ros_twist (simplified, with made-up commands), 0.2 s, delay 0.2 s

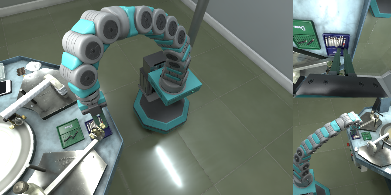R 251 -509 776, 31 -1 -95, 4 100 0, 10. Camera 516 -500 1354, -44 29 -85, 48 87 5

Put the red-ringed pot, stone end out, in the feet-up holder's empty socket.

twist: {linear: {x: -0.003, y: 0.001, z: -0.001}, angular: {x: 0.00, y: 0.00, z: 0.00}}
gripper: {position: 0.010}
